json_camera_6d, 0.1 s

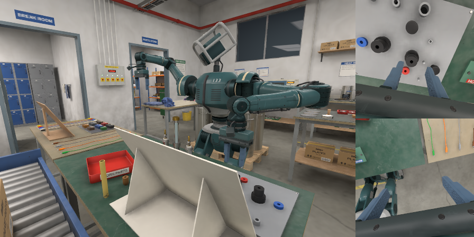R -250 -215 1199, 2 98 20, -72 -13 68, 110. L 210 157 636, 1 98 21, -72 -14 68, 46. Base. Camera 395, -2 -98 -20
{"right": {"position": [-0.250, -0.215, 1.199], "rotation": [-0.697, 0.157, -0.700, -0.717, -0.131, 0.684], "gripper": 0.110}, "left": {"position": [0.210, 0.157, 0.636], "rotation": [-0.697, 0.156, -0.700, -0.717, -0.142, 0.682], "gripper": 0.046}, "base": [0.000, 0.000, 0.000]}

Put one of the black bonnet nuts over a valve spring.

{"right": {"position": [-0.250, -0.214, 1.199], "rotation": [-0.696, 0.158, -0.700, -0.717, -0.132, 0.684], "gripper": 0.110}, "left": {"position": [0.239, 0.181, 0.604], "rotation": [-0.696, 0.154, -0.701, -0.718, -0.140, 0.682], "gripper": 0.046}, "base": [0.000, 0.000, 0.000]}
